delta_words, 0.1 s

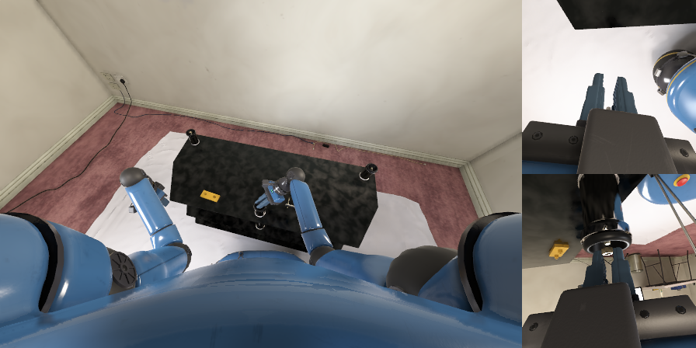R -7 766 305, -66 71 -25, 35 0 -93, 12. L -450 755 311, 0 100 0, 89 0 -46, 16. Base. Head 0 58. Camera 1318, 0 85 52, 100 0 0

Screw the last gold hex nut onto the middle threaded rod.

R left 2 down 4 tipaway 0 close 12 L right 0 B500500500 E500500
